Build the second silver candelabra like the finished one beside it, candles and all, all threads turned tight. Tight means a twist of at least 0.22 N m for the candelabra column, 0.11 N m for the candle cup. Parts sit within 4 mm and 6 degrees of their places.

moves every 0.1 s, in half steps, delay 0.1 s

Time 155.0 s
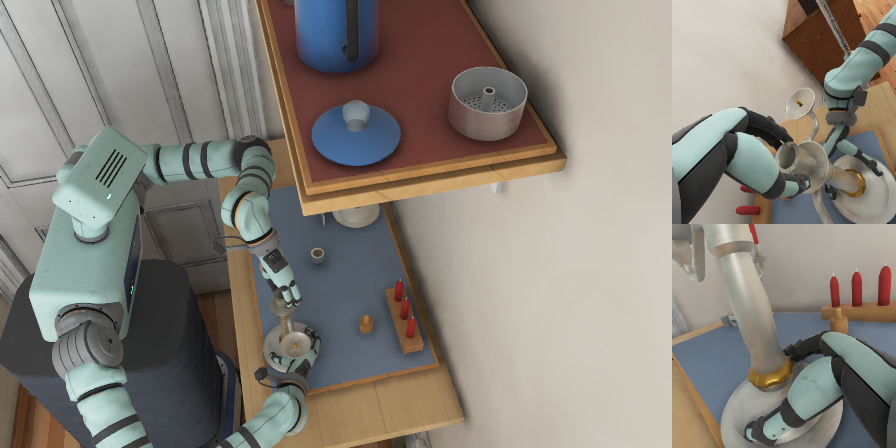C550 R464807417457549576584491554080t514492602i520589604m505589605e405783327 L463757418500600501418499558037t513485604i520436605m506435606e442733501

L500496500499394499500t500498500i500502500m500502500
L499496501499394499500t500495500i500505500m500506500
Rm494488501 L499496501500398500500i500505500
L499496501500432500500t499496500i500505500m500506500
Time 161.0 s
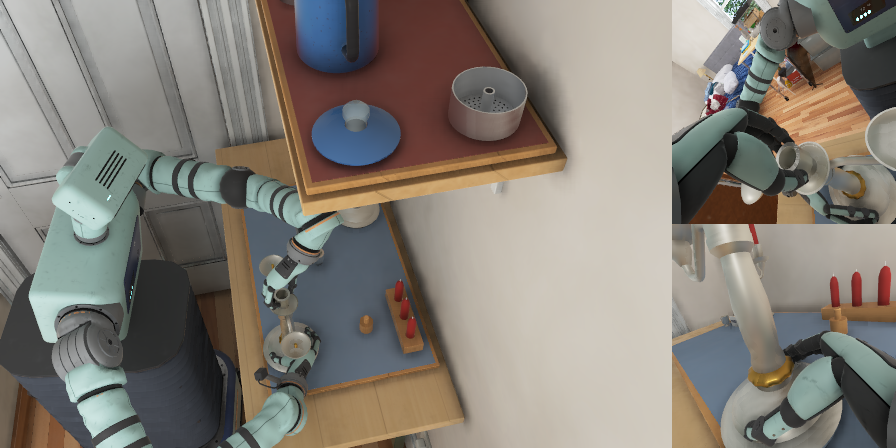C550 R464807417457549576584491554080t514493603i520589604m505590605e406783327 L464756417500600500574500568028t514481604i520439605m505441606e440743482

L499500504500406500500t500505500i500495500m500494499e526554577
Rm494489501 L499498501500398500500t499504500i500497500
R496506499497500503500 L497498500497398500500i500499500
Rm494489502 L497498500497398500500m500499500e507498554
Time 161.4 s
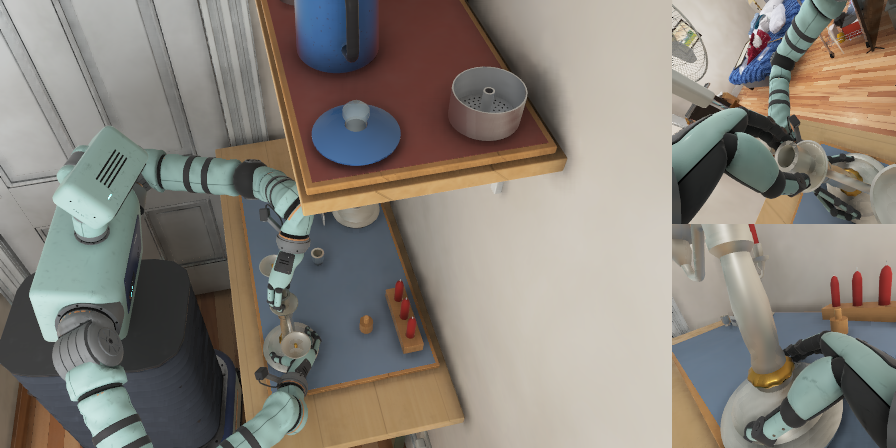C550 R464807417457549575584491554080t514492602i520589604m505590605e406783327 L464756418500600501512499599038t513485605i520435605m505435605e444750498

L499498501499398501500
L497498500499398501500m500501500
R497508500 L497498500500400500500e492436503
L499496501500400500500t500499500i500501500
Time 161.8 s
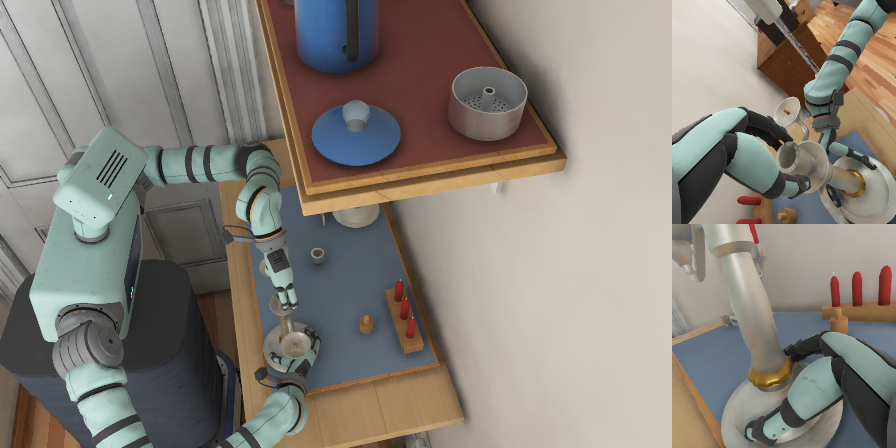C550 R464807417457549575584491554080t514493603i520589604m505590605e405783327 L464757418500600500439500579038t513486604i520435605m505435605e443740504

L497496500500398500500t500495500i500505500m500505500
L499498501499398501500i500505500
Rm495488502 L501496501499426499500t500495500i500505500m500505500
Lt500496500i500505500m500505500
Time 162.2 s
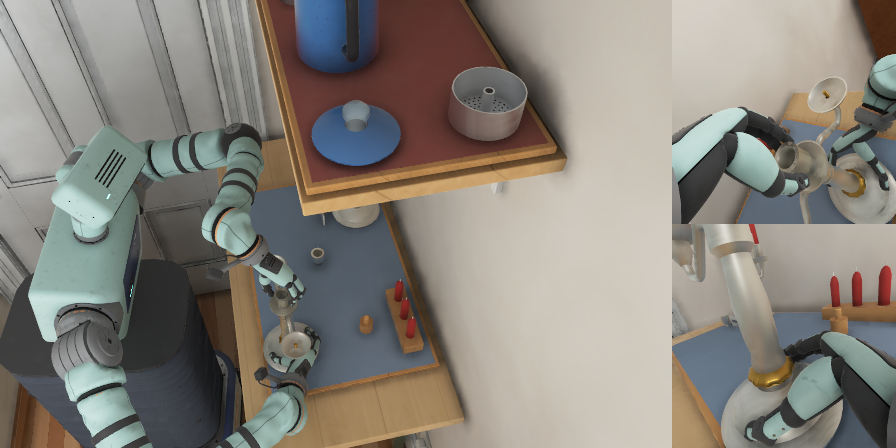C550 R464807416457549575584491554080t514493603i520589604m505590605e406783327 L463757418500600500401500517030t513482605i520440605m505439605e437721495

Re504500501 L499498501500522500500t500500499i500501500m501500500e513530512
L499498501499566501500t500496499i500502499m500501499
L500498503499592501500t501492498i499504499m500502499
L500498503500600500500t501490498i499505499m500504499
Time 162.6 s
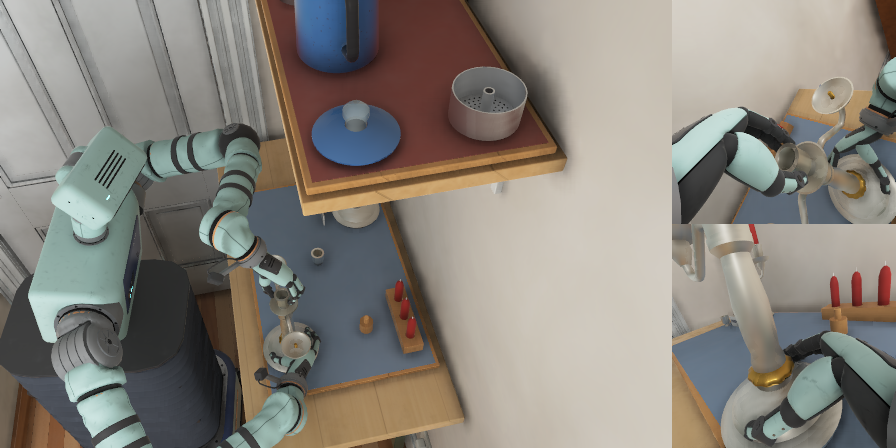C550 R464807416457549576584491554080t514493603i520589604m506590605e406783327 L463757417500600500409500542027t513480604i520441605m505441605e442733501

L500498503500600500500
L500498503499602501500t500491498i499506499m500504499e510578498
L501498501499602501500m500505499
Rm494488501 L501498501500602500500t499491499
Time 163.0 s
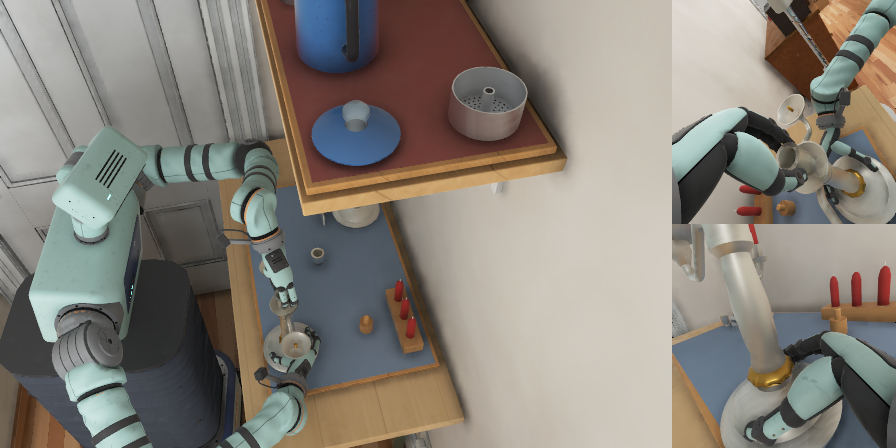C550 R464807416457549576584491554080t514493603i520589604m506590606e405783327 L464757418499600500464500593025t514479604i520441605m505442605e444748502

L499498501500602500500m500504499
L499498501500602500500t498492498
L500500503499602499500t499496499i500503499m500502499
L500498503499602499500t500500499i501500500m501500500
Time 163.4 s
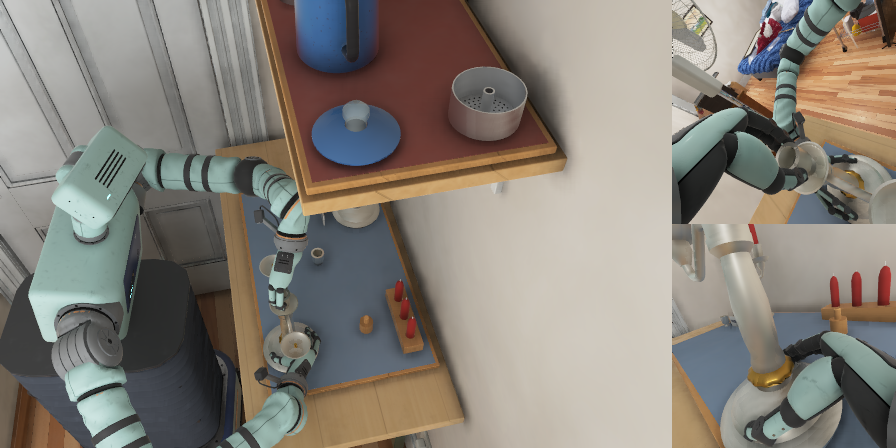C550 R464807417457549576584491554080t514493603i520589604m506590605e405783327 L464757418499600500541500591025t514479604i520441606m505442605e442747489

L499498501499572499500t500502500i500499500m500499500
Lt499502500i500499500m500499500
Rm494488501 L499498504503478500500t500502500i499498500m500498500
L499498504503434500500t500503500i500497500m500496500e523544560
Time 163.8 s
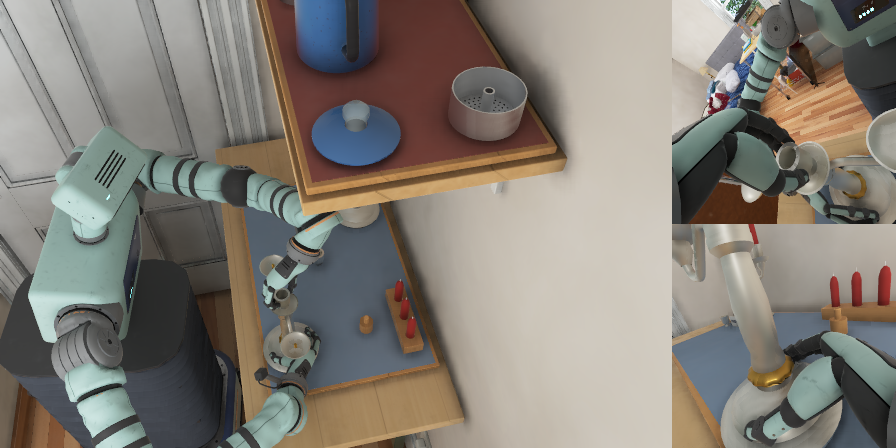C550 R464807416457549576584491554080t514493603i520589604m506590605e406783327 L464757417500600499573501569029t514481604i520439606m505440605e440743483

L499498504501408499500t500504500i500496500m500496500
L500498503499400499500t499503500
L499498501497398500500m500498500
L497498500499398501500t499501500e504496551
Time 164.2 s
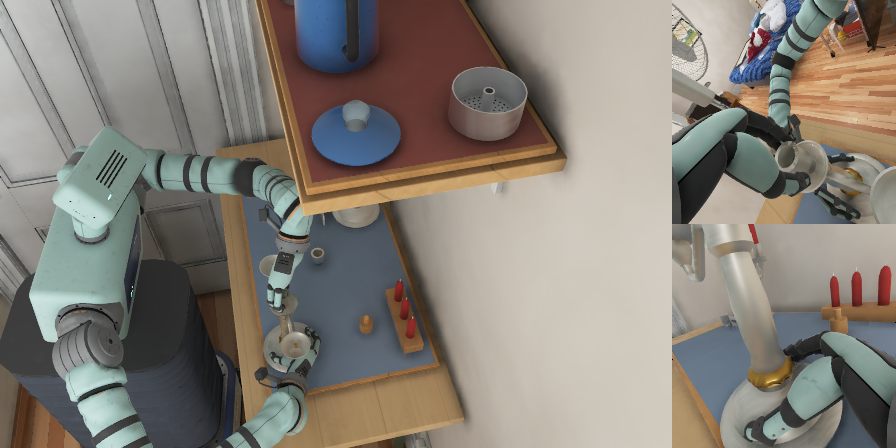C550 R464807417457549575584491554080t514492603i520589604m506589605e405783327 L464757418500600501512499599036t514485604i520436606m505436605e444749499

L497498500499400501500t499501500
Rm494489501 L499498501500400500500
L499498501500398500500
L499496501497398500500t499500500i500501500e485424483
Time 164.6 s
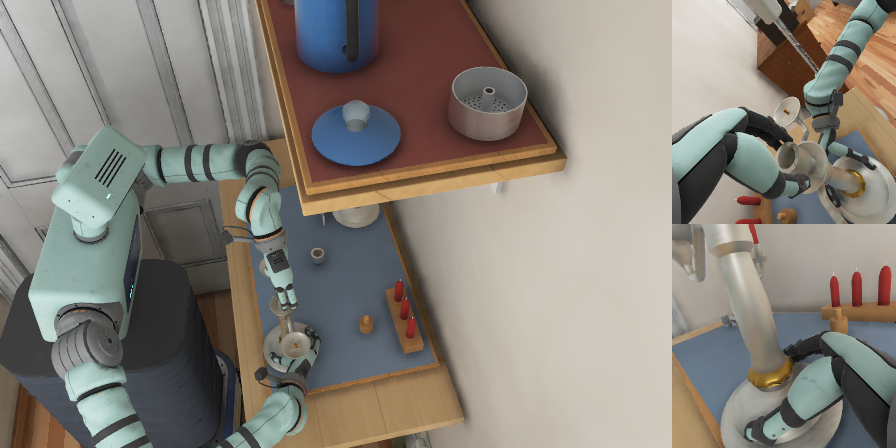C550 R464807417457549576584491554080t514493603i520589604m505590605e405783327 L464757418500600501439499579037t513485604i520435606m505435605e443738504

L499496501499400499500t500495500i500506500m500505500
L499496499500400500500t500495500
L500496500500426500500i500506500m500505500
Lt500496500i500505500m500505500
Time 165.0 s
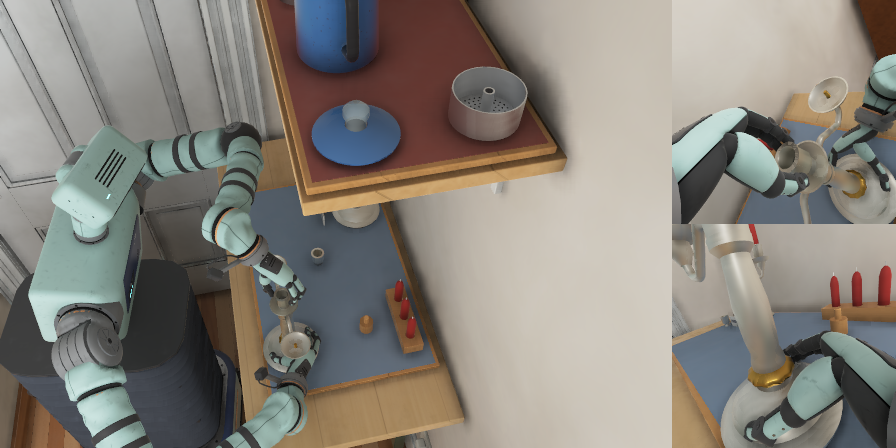C550 R464807417457549575584491554080t514493603i520589604m505590605e406783327 L463757417500600501401500517029t513482604i520440606m505440605e437721495

L500498503499522501500t500499500i500502500m500501500
L500498503499566501500t500496499i500503499m500501499e532572542
Rm494488501 L499498504500592500500t500491498i499505498m500503498
L500498503500600500500t500490498i499506498
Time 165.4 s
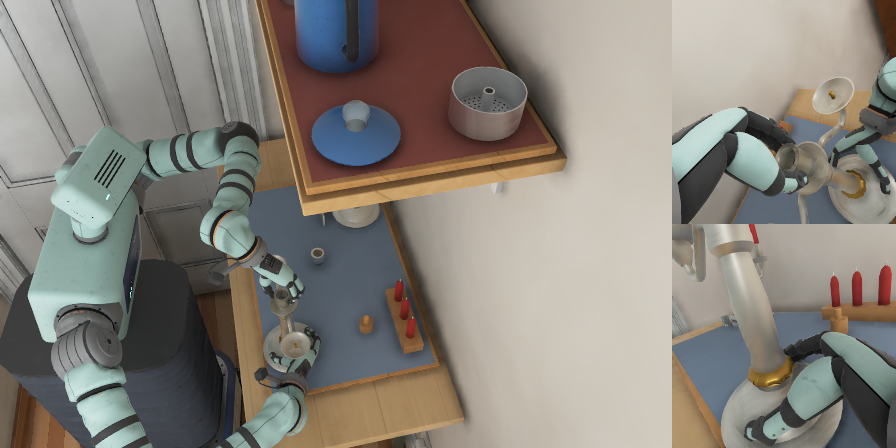C550 R464807417457549575584491554080t514493603i520589604m505590605e406783327 L463757418500600500409500542026t513480604i520442606m505441605e442732501

L499498501499602501500t500492498
L500498503499602501500t498491498i499507498m500504499
L500498503500602500500t496491498
Rt494503500 L499498501499602499500e502542460
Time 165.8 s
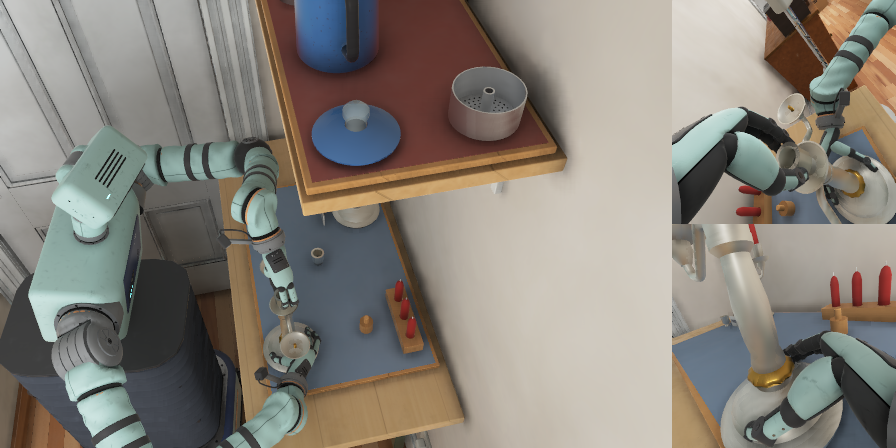C550 R464807417457549575584491554080t514492603i520589604m505590605e405783327 L464757418500600501464499593024t515479604i520441605m505443604e444747503

L499498501499602499500
Rm494488502 L500498503500602500500t496493499i500507499m501503500
L500498503500604500500t499497500i500504500m500501500
L499498501500602500500t501500500i500501500m500500499
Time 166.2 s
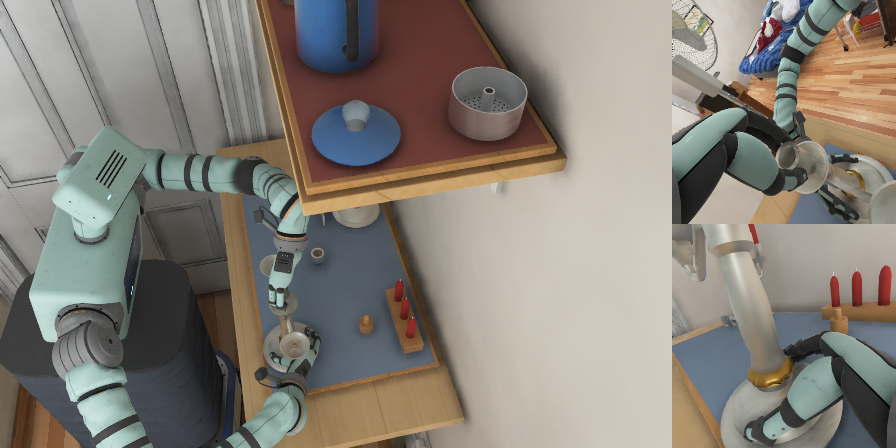C550 R464807417457549575584491554080t514492603i520589604m505590605e405783327 L464757418499600500540500591025t514479604i520441605m505442605e442747489

L497498503499574499500t502501500i499500500m500500499
L497498503500532497500t501502500i500499500m500498500
Lt500502499i500498499m500498500
Lt500503499i500496499m500496500
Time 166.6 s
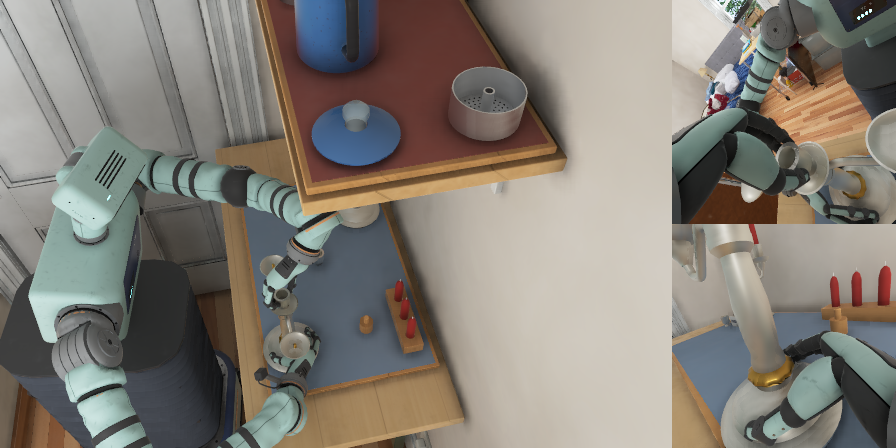C550 R464807416457549576584491554080t514493603i520589604m505590605e406783327 L464757417500600500576500565028t516481604i520440606m505440605e439741480

Lt500503500i500497500
hold
Lt499502500i500499500m500498500
L499498504t498502500i500499500
Lm501499501
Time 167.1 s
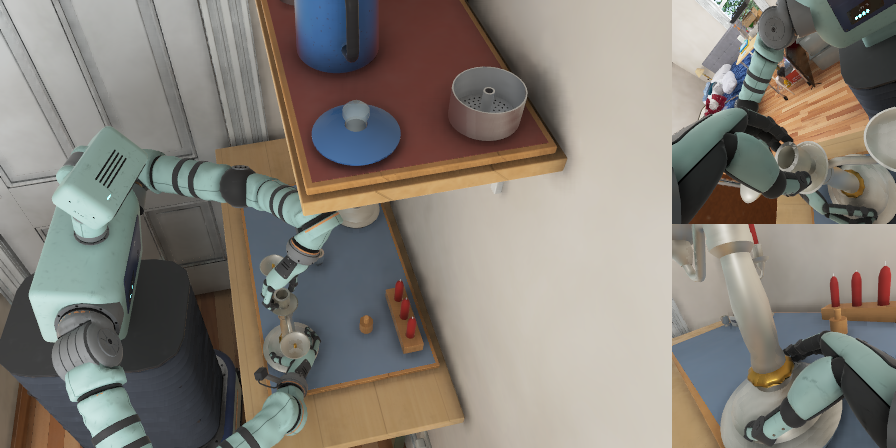C550 R464807416457549576584491554080t514493603i520589604m505590605e405783327 L464757418500600500576500565035t515484604i520436605m505436604e439741480

hold
Lt499501500
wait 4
Rm494489501
hold
hold
hold
L499498501500454500500t499501501i500499500m500499500
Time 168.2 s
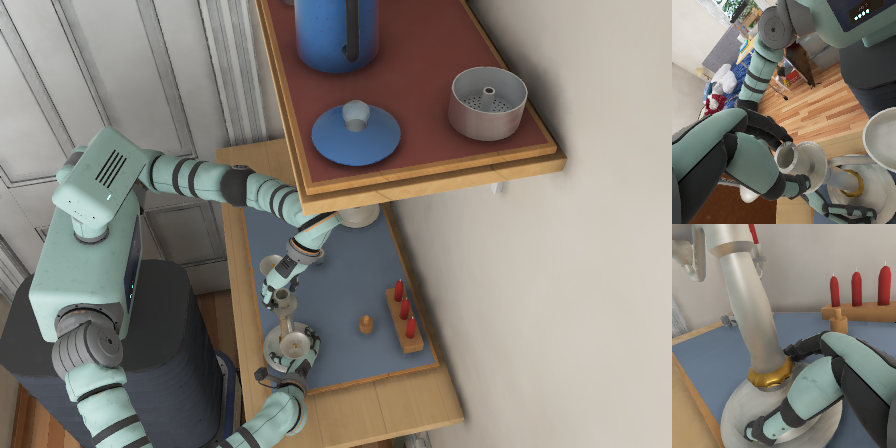C550 R464807417457549576584491554080t514493603i520589604m505590605e406783327 L464757418500600500576500566038t513486604i520436605m506436605e439741480

L497498500500408500500
L499498504499392501500e523548586
L499498504499390501500
L497498500497392500500
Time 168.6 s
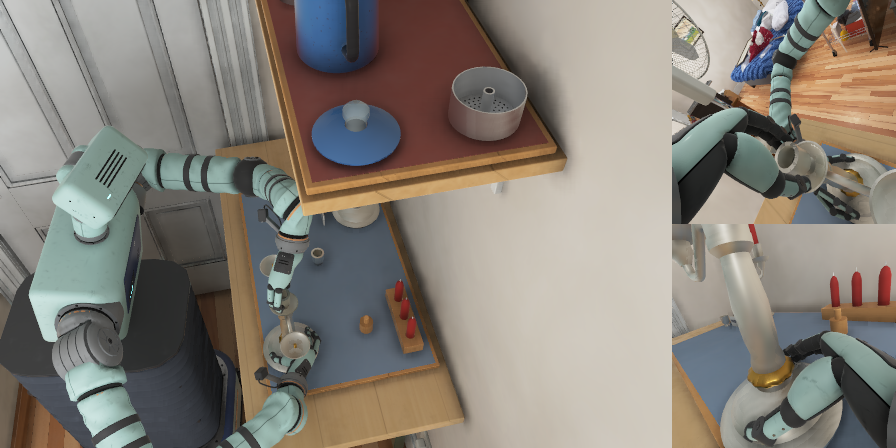C550 R464807417457549575584491554080t514492603i520589604m505589605e405783327 L464757418500600501508499600040t513487605i520435605m506435605e444749498

L497498500497394500500
L499498501499392501500e498454526
L497498500500392500500
L499498499500392500500
